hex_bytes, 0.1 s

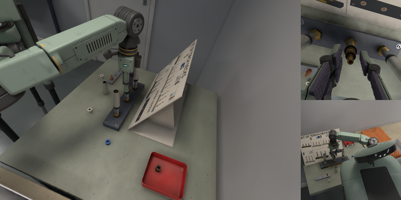R -42 404 471, 0 100 1, -9 1 -100, 33. Base. Camera 526, 10 71 70, 99 -14 0

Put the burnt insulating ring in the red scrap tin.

800800800800800800E61800800800
